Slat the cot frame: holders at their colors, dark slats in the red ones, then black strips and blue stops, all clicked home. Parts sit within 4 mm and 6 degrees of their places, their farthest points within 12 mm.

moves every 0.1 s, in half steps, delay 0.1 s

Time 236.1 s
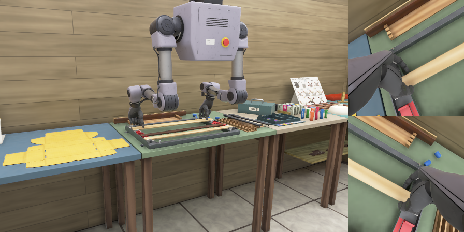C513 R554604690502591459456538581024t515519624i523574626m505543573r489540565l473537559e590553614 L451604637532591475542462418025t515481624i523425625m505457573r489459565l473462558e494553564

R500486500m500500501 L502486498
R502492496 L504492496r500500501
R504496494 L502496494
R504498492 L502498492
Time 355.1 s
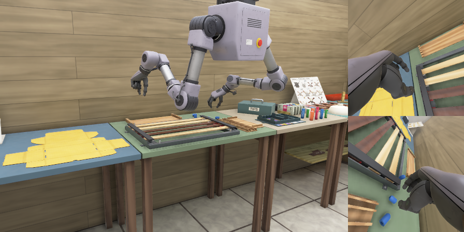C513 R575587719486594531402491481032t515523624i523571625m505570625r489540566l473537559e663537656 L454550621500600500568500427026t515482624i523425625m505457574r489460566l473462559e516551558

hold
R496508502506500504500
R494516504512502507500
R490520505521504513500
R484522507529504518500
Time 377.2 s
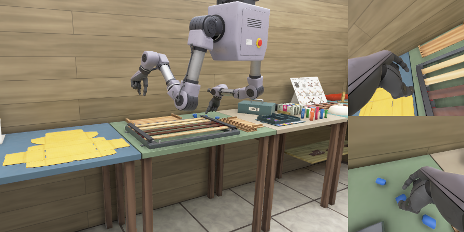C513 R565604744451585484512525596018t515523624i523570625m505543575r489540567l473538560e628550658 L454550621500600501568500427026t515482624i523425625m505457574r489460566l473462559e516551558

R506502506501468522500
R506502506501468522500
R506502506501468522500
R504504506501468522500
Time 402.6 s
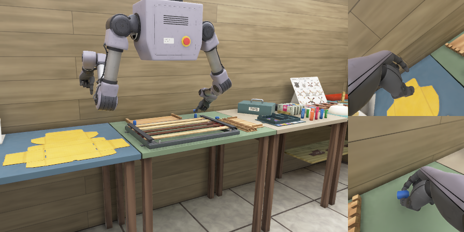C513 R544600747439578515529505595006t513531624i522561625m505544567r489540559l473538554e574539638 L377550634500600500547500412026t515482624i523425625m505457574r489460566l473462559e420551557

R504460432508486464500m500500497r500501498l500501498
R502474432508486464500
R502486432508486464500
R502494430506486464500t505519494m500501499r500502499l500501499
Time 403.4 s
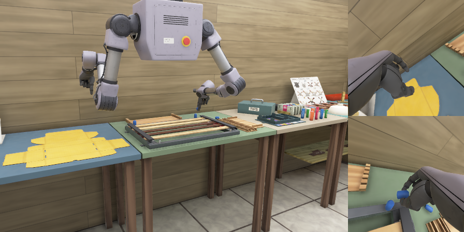C513 R547591719483597516508485599007t514531624i522561625m505545563r488543556l472540551e586538612 L377550634500600500547500412026t515482624i523425625m505457574r489460566l473462559e421551557

R501500434508486464500
R502502432508486464500
R504502432506486464500
R502502432506486466500
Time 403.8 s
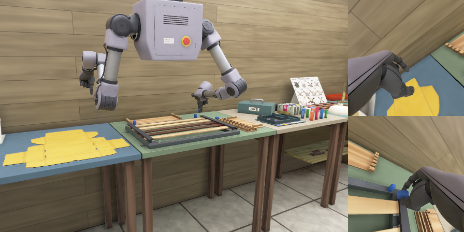C513 R548591704507597521493479598007t514531624i522561625m505545563r488543556l472540551e584539598 L377550634500600500547500412026t515482624i523425625m505457574r489460566l473462559e421551557

R504504432506488466500
R504504432506488464500
R504504432506486464500
R504504432506486464500
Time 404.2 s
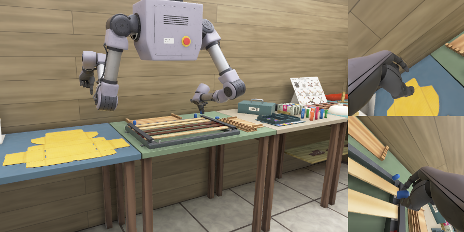C513 R550591692527593527480478596007t514531624i522561625m505545563r488543556l472540551e577539582 L377550634500600500547500412026t515482624i523425625m505457574r489460566l473462559e421551557

R504504432508486466500t506519494l500501500
R504504432508486466500
R505504434506488466500
R505504450505490474500
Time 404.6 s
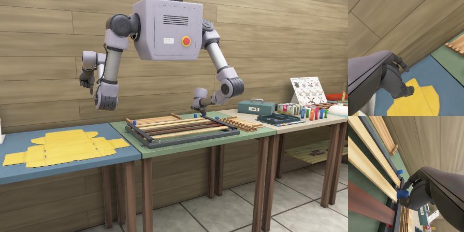C513 R551591676549579536463481591007t515531624i522561625m505545563r488543556l472540551e572535567 L377550634500600500547500412026t515482624i523425625m505457574r489460566l473462559e421551557

R502502468503494482500
R503502484
R500500496500498498500
hold
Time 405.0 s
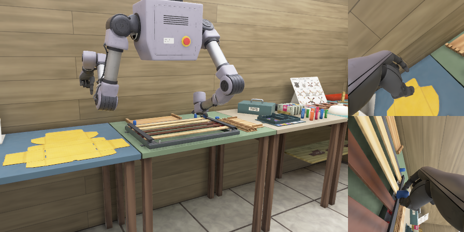C513 R552592668558571540457485589007t516531624i522561625m505545563r488543556l472540551e570532561 L377550634500600500547500412026t515482624i523425625m505457574r489460566l473462559e421551557

hold
B499500499
B493499490
B483498473
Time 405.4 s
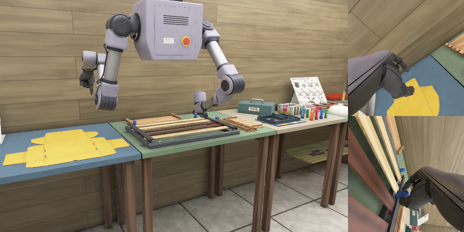C513 R552592668557571541456485588007t516531624i522561625m505545563r488543556l472540551e571531561 L377550634500600501547500412026t515482624i523425625m505457574r489460566l473462559e421551557

B471497455
B463497442
B460497439
Rt503519493 B462497440
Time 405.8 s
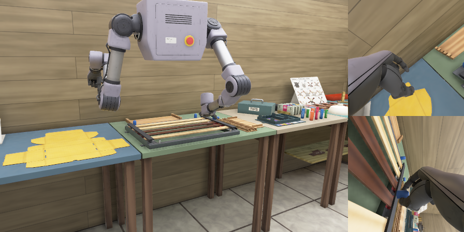C513 R568592652562571534466485593007t516531624i522561625m505545563r488543556l472541551e574531543 L390551637500600500537500407026t515482624i523425625m505457574r489460566l473462559e425551556

B469497452
B480498468
B492500487
hold
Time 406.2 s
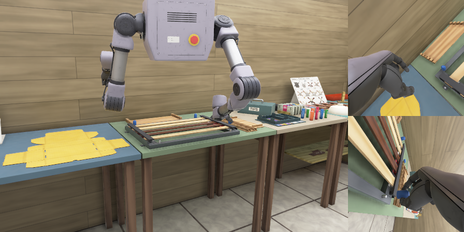C513 R586592628566571525480485597007t515531624i522561625m505545563r488543556l472541551e577531520 L408551640500600500523500403026t515482624i523425625m505457574r489460566l473462559e430551555

hold
hold
hold
hold
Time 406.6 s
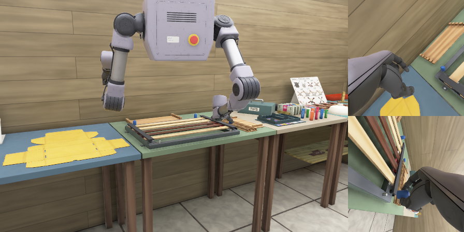C513 R586592628566571525480485597007t515531624i522561625m505545563r488543556l472541551e576531520 L408550640500600500523500403026t515482624i523425625m505457574r489460566l473462559e430551555

hold
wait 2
R500510498502500502500
R500522498504500502500
R502530498504500502500
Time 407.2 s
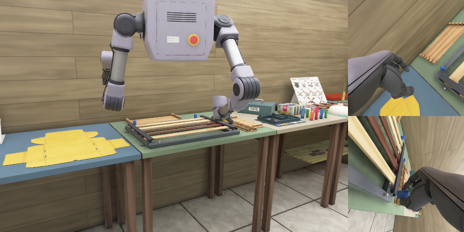C513 R586593628566571525480484597007t515531624i522561625m505545563r488543556l472541551e576531520 L408550640500600500522500403026t515482624i523425625m505457574r489460566l473462559e430551555

R502534500504500502500
R500534500
R500528500
R500524500
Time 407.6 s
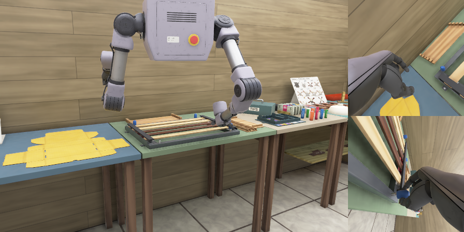C513 R586600628565571527481481596007t515531624i522561625m505545563r488543556l472541551e578533522 L408550640500600500522500403026t515482624i523425625m505457574r489460566l473462559e430551555

R500518500
R500516498t504517495i498480492
R500514498
hold
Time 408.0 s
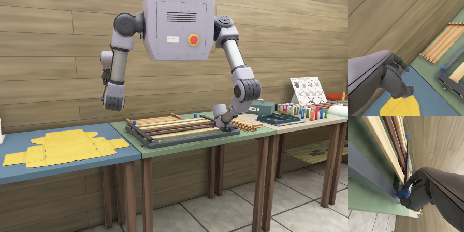C513 R586603628565571527480481596005t514532623i522561625m505545563r488543556l472541551e578534524 L408550640500600501522500403026t515482624i523425625m505457574r489460566l473462559e430551555

hold
Rt505517495
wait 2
R500502498
R502502498
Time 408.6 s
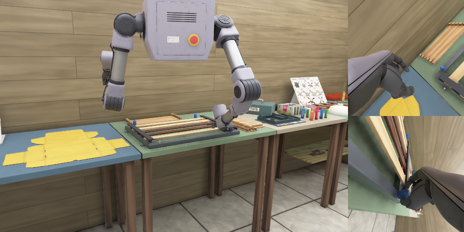C513 R586603629565571527481481596005t514532624i522561625m505545563r488543556l472541551e578534524 L408550640500600501522500403026t515482624i523425625m505457574r489460566l473462559e430551555

R504504498
R504502498
hold
R502500500
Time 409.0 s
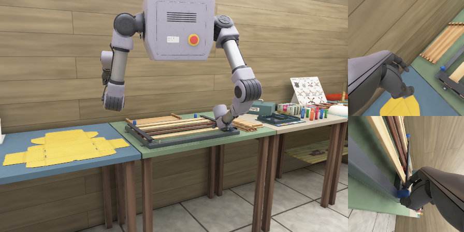C513 R587604629565571527481481596005t514532624i522561625m505545563r488543556l472541551e579534524 L408550640500600500522500403026t515482624i523425625m505457574r489460566l473462559e430551555

hold
hold
Rt504513496i499485494
Rt501504499i499495498
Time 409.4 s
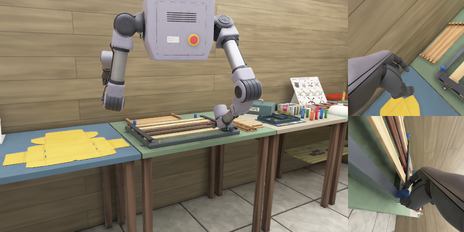C513 R587604629565571527481481596005t515532624i522561625m505545563r488543556l472541551e579534524 L408550640500600500522500403026t515482624i523425625m505457574r489460566l473462559e430551555

Rt499500500i500501500
Rt499500500
Rt500499500
R500496500i500500499
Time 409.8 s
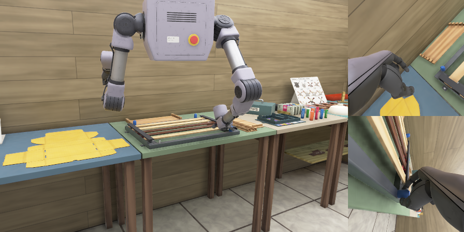C513 R587604629565571527481481596008t514531624i522563626m505545563r488543556l472541551e579534524 L408550640500600500522500403026t515482624i523425625m505457574r489460566l473462559e430551555

R500478500t500497500i500502500
R500458498498500502500t501493500i501507500m500499503r500499503l500499502
R504460496493500514500i501507500m500500506r500497506l501498505
R506474494487500525500t500496500i500504500m500500506r500497506l501497505
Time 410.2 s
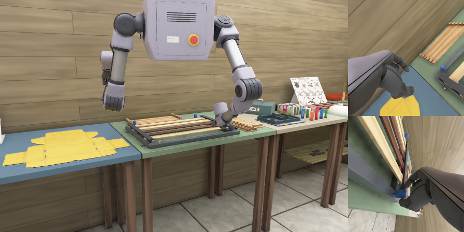C513 R587599628565572526481482596013t515527624i522566625m505544564r488543556l472540551e579533523 L408550640500600500522500403026t515482624i523425625m505457574r489460566l473462559e430551555

R508486496484498531500m500500506r500498506l500498505
R506492494482498531500m500499505r500500505l500499504
R506496494482498531500r500500503l500500503
R506498492482498531500m500500502
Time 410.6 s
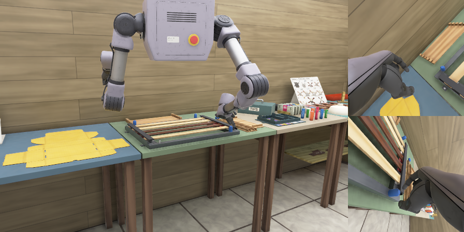C513 R588596627548586519483489598018t515523624i523570625m505544572r489540564l473537558e586529521 L408550640500600500522500403026t515482624i523425625m505457574r489460566l473462559e430551555

R506498494482498531500r500500501
R506498494482500531500m500500501
R506498494482500531500
R506500494482498531500
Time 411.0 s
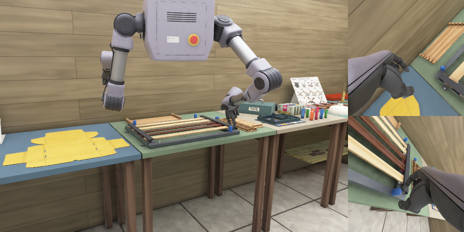C513 R589596625527596507483497598018t515523624i523570625m505543574r489540566l473537559e601522525 L408550640500600500522500403026t515482624i523425625m505457574r489460566l473462559e430551555

R508500492482498531500
R506502494482498529500
R504512494489500519500
R498522496
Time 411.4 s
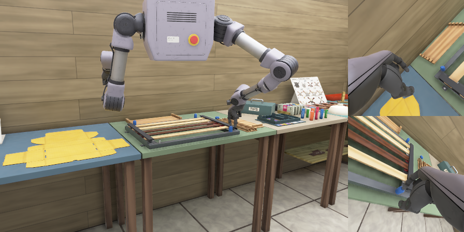C513 R589596624507600496481505598018t515523624i523570625m505543574r489540566l473537559e621510536 L408550640500600500522500403026t515482624i523425625m505457574r489460566l473462559e430551555

R494528492
R497534490498500500500i500503501
R499536484i500506502
R499538480i501509504
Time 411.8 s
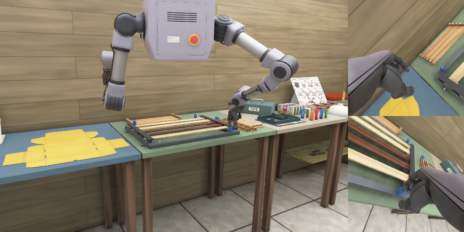C513 R589598625501600496481504598015t515523624i522564623m505543574r489540566l473537559e619512535 L409550641500600501522501403026t515482624i523425625m505457574r489460566l473462559e430551555

R499538478i501511505
Ri501514506
Ri501516506
Ri501519506
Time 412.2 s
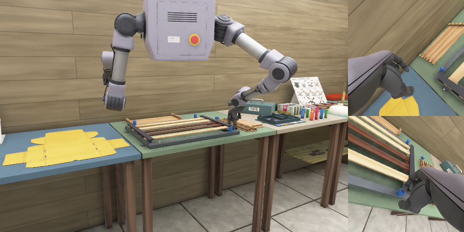C513 R588599625500600497480503598014t515523624i522561621m505543574r489540566l473537559e618513535 L409551641501600501522501403026t515482624i523425625m505457574r489460566l473462559e430551555

R499536474i502521506
R501526476i502522506
R503514480
R502494494492504496500i502521504
